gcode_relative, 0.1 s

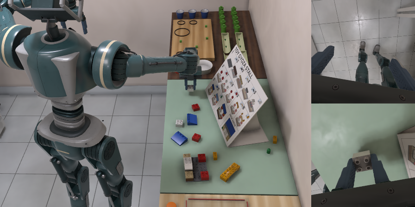R 533 -355 45, 0 0 -100, 31 -95 0, 30. L 429 213 353, 0 0 -100, 0 -100 0, 110. Base. Camera -917 -827 1257, 69 32 -65, 38 -92 -6

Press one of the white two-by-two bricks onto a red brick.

T1 G91 G1 X-25.6 Y-11.3 Z2.7 A0.0 B0.1 C0.2 S0.0
